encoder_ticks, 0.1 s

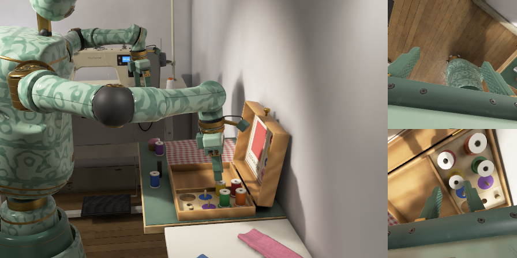R joints 107 53 -102 94 -122 93 -151, 571 -316 83, 13 -3 -99, -25 -97 0, 40. L joints 101 85 -81 126 127 -115 95, 407 391 145, 9 3 -99, 29 -96 -1, 110. Torso joints 239. Base. Camera 327 -1482 619, 14 93 -33, 99 -15 0
3269,2650,892,3119,661,3103,326,40,3196,3016,1129,3481,3497,744,3134,110,239,0,0,2048

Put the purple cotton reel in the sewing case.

3290,2623,901,3175,647,3147,421,40,3196,3016,1128,3480,3496,745,3133,110,239,0,0,2048
